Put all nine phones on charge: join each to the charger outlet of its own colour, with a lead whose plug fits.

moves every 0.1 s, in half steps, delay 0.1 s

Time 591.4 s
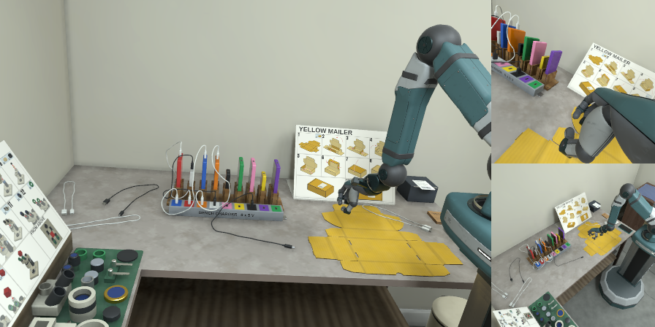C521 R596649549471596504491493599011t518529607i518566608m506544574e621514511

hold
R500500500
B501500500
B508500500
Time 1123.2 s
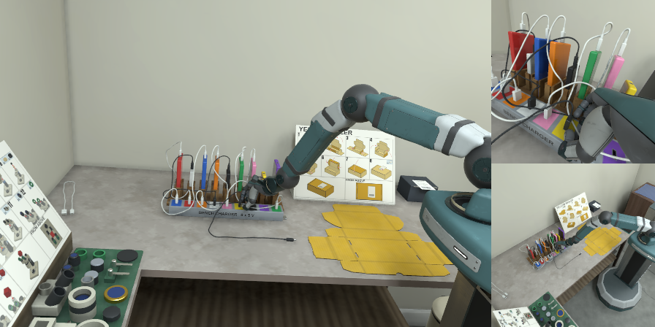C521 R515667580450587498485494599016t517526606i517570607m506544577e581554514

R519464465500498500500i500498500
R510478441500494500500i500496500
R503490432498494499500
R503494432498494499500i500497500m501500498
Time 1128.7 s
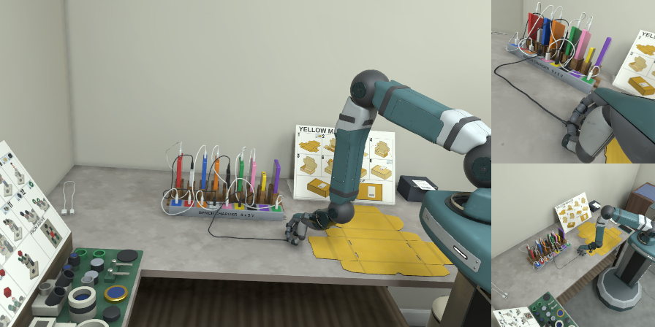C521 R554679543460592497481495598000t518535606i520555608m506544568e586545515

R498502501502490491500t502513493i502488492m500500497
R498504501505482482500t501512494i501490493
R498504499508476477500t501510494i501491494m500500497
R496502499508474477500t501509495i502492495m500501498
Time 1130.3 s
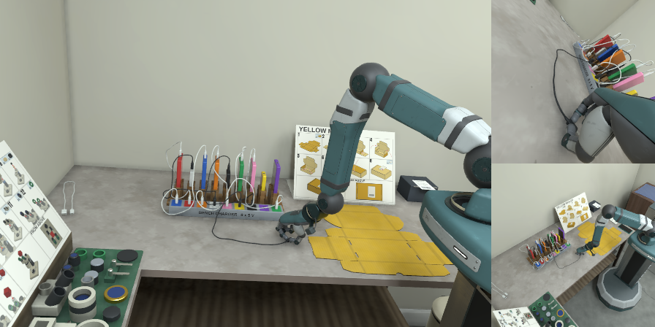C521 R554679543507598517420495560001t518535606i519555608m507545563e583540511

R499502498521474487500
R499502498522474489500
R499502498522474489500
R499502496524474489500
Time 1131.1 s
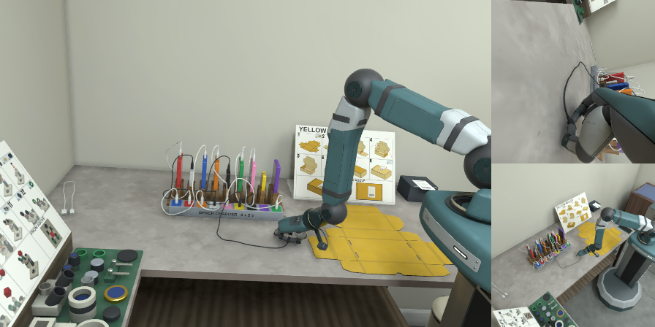C521 R554678544509585552403495524001t518535606i519556608m507545563e580545510

R501504498529480493500
R503504497530482495500
R503504497530484497500
R501504498530486497500
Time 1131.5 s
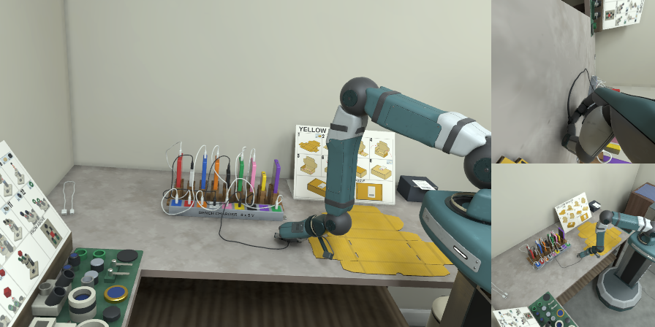C521 R554678544503571570400496508001t518535606i519556608m507545563e579551511

R501504498520490498500
hold
R500502500
hold
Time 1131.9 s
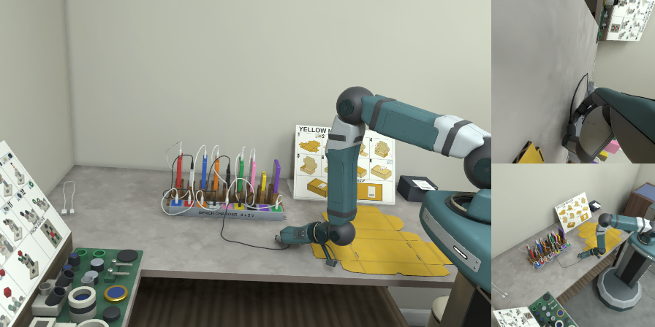C521 R554678544498560580400497500001t518535606i519556608m507545563e578556511

Ri502492495
Rt501509496i502491494
Ri502490494
R500496500498502501500t501510496
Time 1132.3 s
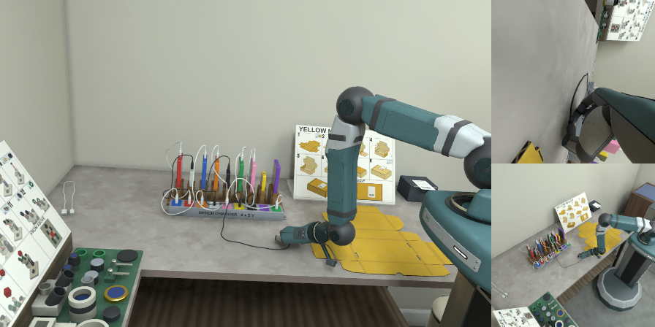C521 R554678544498560580400497500001t518535606i519556608m507545563e578556511

R500484500494502502500
R501462502488506501500t501508496i502491495
R499446502480510502500t501505498i502494497
R486450502474512505500t501504498i501494497
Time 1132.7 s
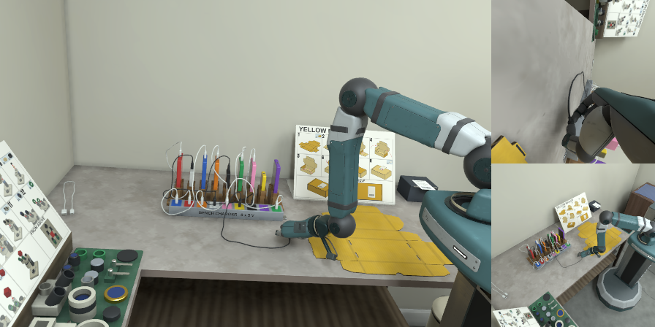C521 R554672544500565576400496504000t518535606i519555608m507545563e578550510

R476464503471516508500
R470470503470518511500
R468470503470518511500i501495497
R470472503470518511500
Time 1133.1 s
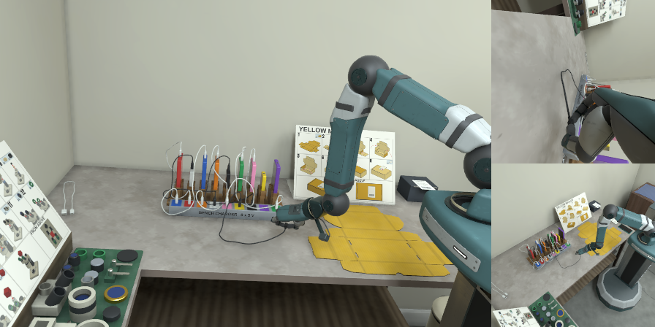C521 R549665544503580560402491517001t518534606i519555608m507545563e581536507

R469472501472520510500
R469472501471520508500
R469472501471520508500
R468474499471522508500
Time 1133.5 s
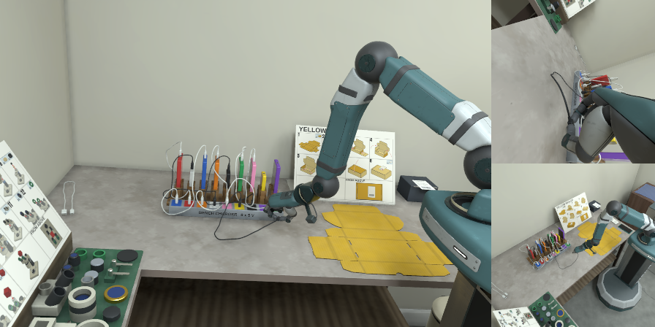C521 R542659544504592540406490534001t518534606i519555608m507545563e582527503

R468474499471522508500
R468474499473522508500
R471474500474522505500
R481484499484514503500
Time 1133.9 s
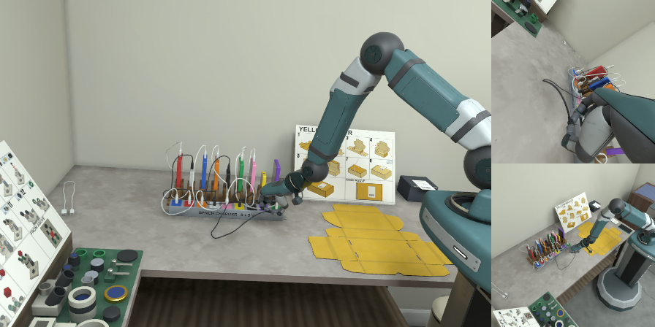C521 R536654543504598519414493551001t518534606i519555608m507545563e583522500

hold
hold
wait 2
R496476522493512506500t500506497i501494496
R491450547489526512500t500507497
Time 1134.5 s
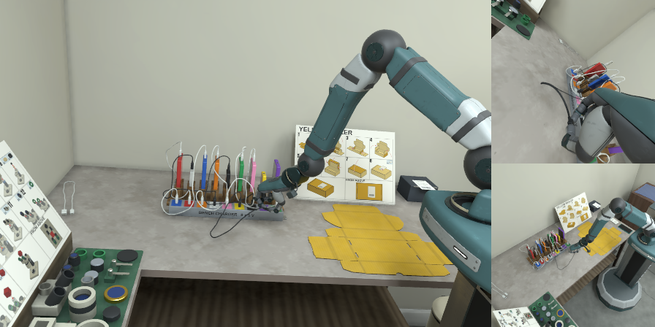C521 R534652543503599515416495555001t518534606i519555608m507545563e584520499

R489440555486530515500
R491442555486530515500
R492442557487530514500
R494444558487530514500
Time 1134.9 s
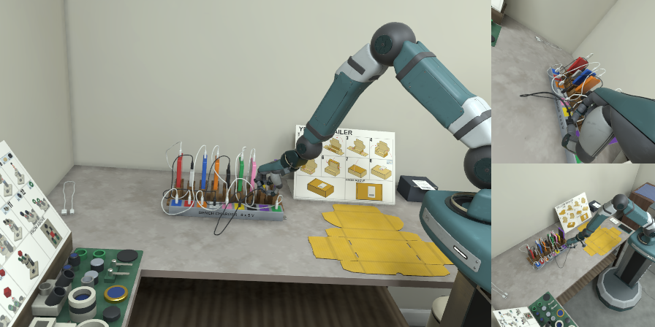C521 R531641553496600505430494571001t518535606i519555608m507545563e589515499

R497450561488530516500
R503458566490532515500
R510474576490532515500
R517488585492532515500
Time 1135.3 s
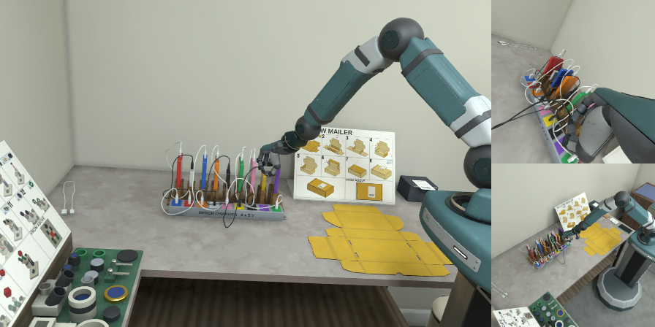C521 R530630566484599498450494586001t517535606i519555608m507545563e593513500

R522496587494532516500
R525496591494530516500t501507497i501493496
R524502595496530516500t502509496i502491495
R522506596498528515500t502510495i502490494
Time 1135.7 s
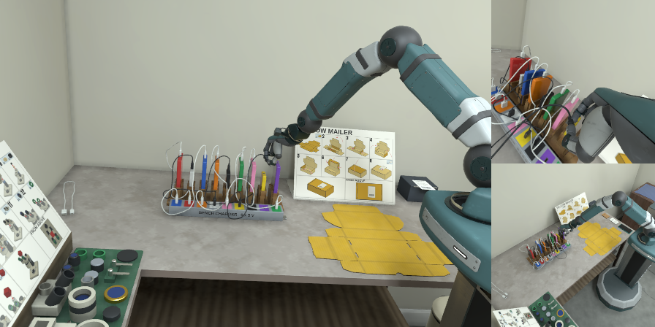C521 R534628585472596497473495596001t517535606i519555608m507545563e596518508

R518512582498522513500t501511494i502489493
R514516563498516509500t501512494i501488493
R510522535502508506500t502514493i502487492
R505526511t502512494i500489492
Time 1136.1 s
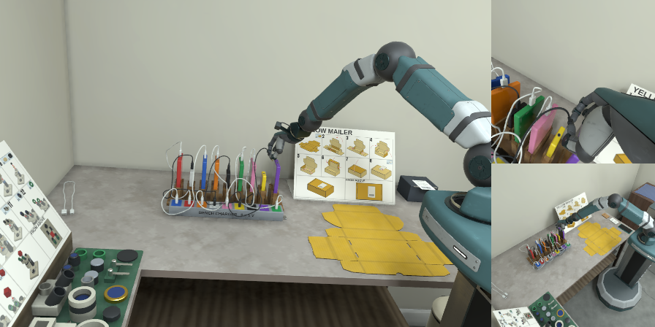C521 R537630603463593500490496599000t518535606i521555608m507545563e597528515

R509516502500502500500t501508497i499492495
R513504500500502500500t502506497i501493496
R515498502
R515498500500502500500
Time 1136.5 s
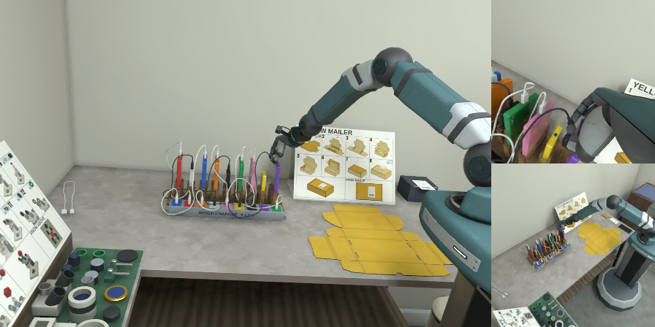C521 R539633604462593502492495600001t518535607i519555609m507545563e598530517

R515498500500502500500
R515498500500502500500
hold
hold
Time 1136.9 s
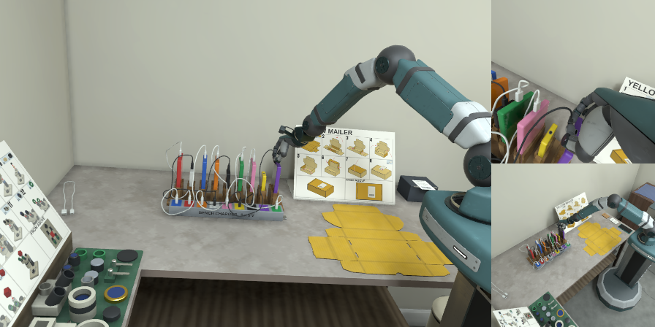C521 R542633604462592502493495600001t519535607i520555609m507545563e599529517

hold
hold
hold
hold
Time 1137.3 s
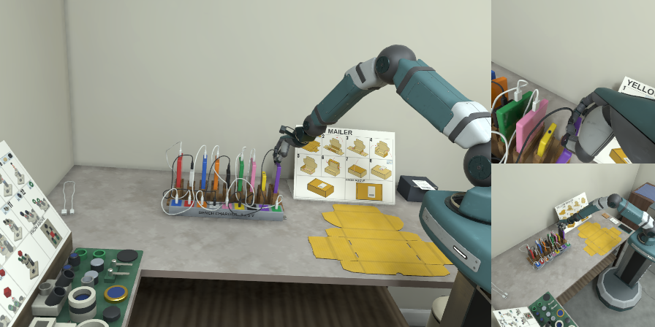C521 R542633604462593502494495600001t519535607i520555609m507545563e599529517

hold
Rt501509495i501491494
Rt501510495i501490494
Rt501511495
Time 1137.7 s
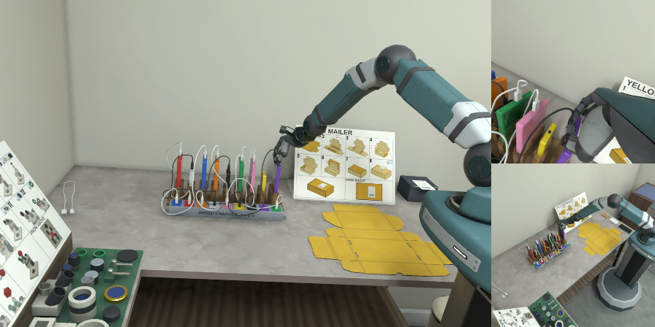C521 R542633604462593502494495600000t519535607i520555609m507545563e599529517

Ri501490493
hold
hold
hold
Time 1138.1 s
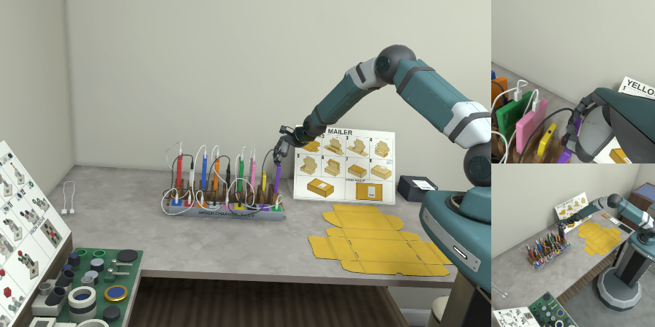C521 R542633604462592502494495600000t518535607i519555608m507545563e599529517

hold
hold
hold
R479500500499494498500
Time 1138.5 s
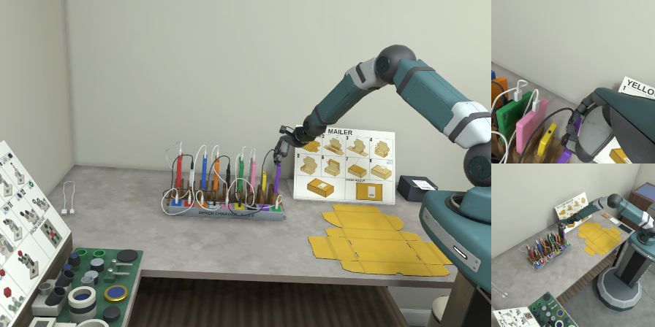C521 R542633604462592502494495600001t519535607i519555608m507545563e599529517

R458502500501490496500
R454512499501488496500t501510495i502491495
R464522498501490496500
R481528499501494496500
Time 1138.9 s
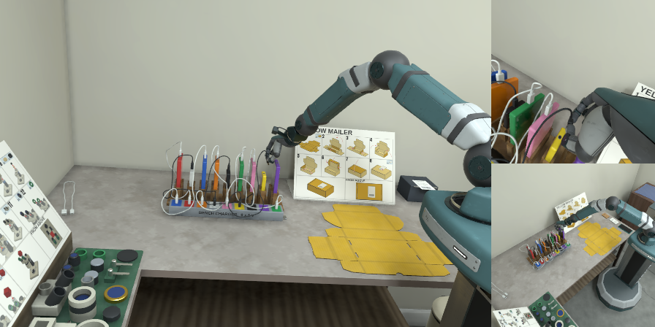C521 R534635604465594500487495599000t519535607i521555609m507545563e596532517

R492530500501496498500i499491494
R498528499
R500520500
R500510500500500500500
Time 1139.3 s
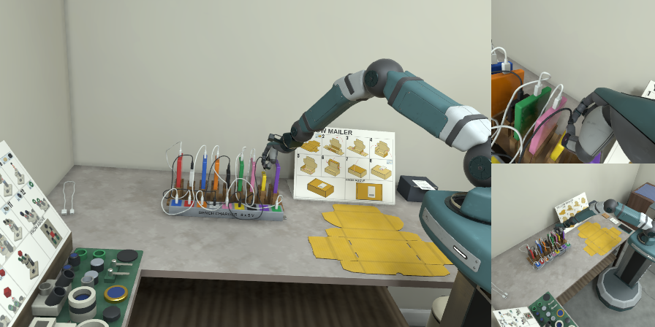C521 R533641604467594500484495599000t518535607i519555608m507545563e594538518

hold
hold
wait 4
R498496501498506507500t501513493i503488493
R496494501498512513500t501514493i503487492
